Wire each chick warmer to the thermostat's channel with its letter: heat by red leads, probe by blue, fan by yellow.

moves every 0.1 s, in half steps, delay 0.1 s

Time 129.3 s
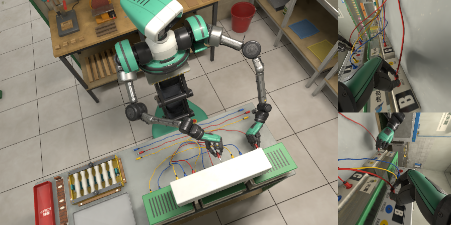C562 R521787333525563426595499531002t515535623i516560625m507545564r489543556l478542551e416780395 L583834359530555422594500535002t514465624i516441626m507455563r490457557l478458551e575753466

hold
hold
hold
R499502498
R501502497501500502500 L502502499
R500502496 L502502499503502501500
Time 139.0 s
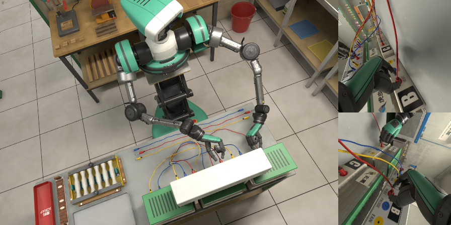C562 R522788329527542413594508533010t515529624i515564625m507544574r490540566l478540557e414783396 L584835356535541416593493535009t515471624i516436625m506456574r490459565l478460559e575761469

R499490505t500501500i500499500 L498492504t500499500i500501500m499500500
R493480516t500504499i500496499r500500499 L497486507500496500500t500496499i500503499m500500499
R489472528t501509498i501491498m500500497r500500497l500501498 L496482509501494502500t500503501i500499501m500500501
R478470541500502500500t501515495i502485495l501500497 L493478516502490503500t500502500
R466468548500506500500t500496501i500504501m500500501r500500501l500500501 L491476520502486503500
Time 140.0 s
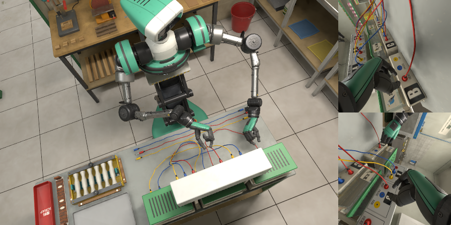C562 R505779342517542411598506521007t515531624i515563625m507544574r490540566l479539559e401788400 L581826364550545426584495554008t515469624i516437626m506456575r490459566l479461559e578763486

R450502490502518499500 L492488514500486504500
R435502488502520499500 L495486519502482503500
R419500485502526499500 L497484525502476503500
R407502481502530499500 L493486527499472503500e459576545
R399502479501532497500 L494492534499470503500e451576543
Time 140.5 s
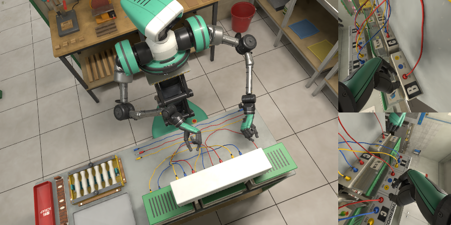C562 R485779338497543410600504499007t515531624i515563625m507544574r490540566l479539560e391791403 L579824370561549438573497568007t515469624i516437626m506456575r490459566l479461559e572779498

R396502478502534496500 L496498540499468503500
R393502477503536498500e456508524 L496502540499466503500
R394506479502536499500e459510525 L496506540499468503500
R399512483501534497500 L496506540498468501500
R406526491502534496500 L494508541498468501500
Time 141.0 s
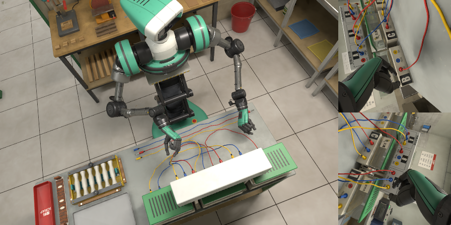C562 R459780333474545415596502471007t515531624i515563625m507544574r490540566l479539560e379793410 L578824381573551455553498585007t515469624i516437626m506456575r490459566l479461559e558795507

R412542501503536498500 L492508542498468501500
R419558513502536499500 L491510540499468503500
R427570522502536499500 L493510539499468503500
R430578528503536498500 L495508538500468500500
R431582529503534498500 L496508540500468500500e449526505
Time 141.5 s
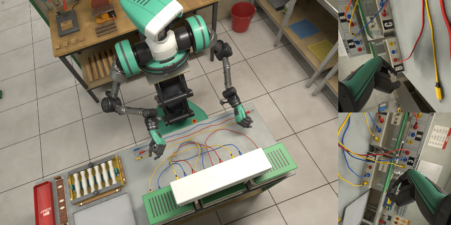C562 R436794336450547428582500443007t515531624i515563625m507544574r490540566l479539560e370797422 L577827393582552478526500597007t515469624i516437626m506456575r490459566l479461559e542806511

R431582529502534499500 L495510538499468503500
R433580528501534497500 L495512535499468503500
R438578525502536496500 L497514530500468500500
R445576521503536498500 L497516525500470500500
R454572516503534498500 L497516523500470500500
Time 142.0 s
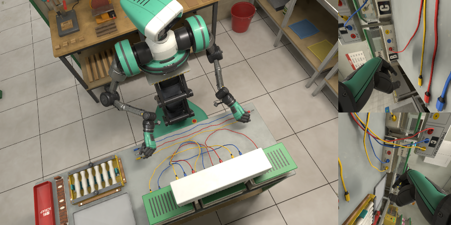C562 R417815344431551448560499420007t515531624i515563625m507544574r490540566l479539560e367802435 L576830404585553502497501600007t515469624i516437626m506456575r490459566l479461559e530811510

R463570513502534499500 L500518519502472499500
R471562510502532499500 L500516516502474499500
R477554509502528499500 L498514513500478500500
R482542506502522499500 L499510510500482500500
R486528504502516499500 L500508507500488500500
